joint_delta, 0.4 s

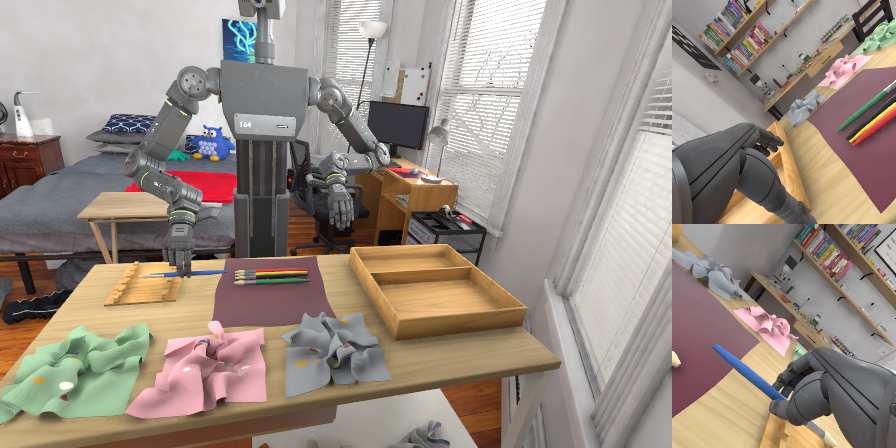R joints 3 35 -29 108 -1 -53 45, 494 -212 57, 21 0 -98, 98 -1 21, 8, tips 12 28 105, 20 49 106, 5 50 105, -8 35 51, -18 34 46. L joints -18 48 -29 141 -15 -65 59, 360 197 128, 26 0 -97, -97 0 -26, 81, tips 13 10 103, 18 -89 104, 3 -90 105, -11 -90 102, -24 -88 86. Torso joints 822. Base. Camera 1273 -71 499, -89 26 -37, 25 96 8

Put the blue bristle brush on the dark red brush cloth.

R546356421495418353499492t500506499i500496498m500499499r500500500l500500500 L499500500500500501500500 B500500500
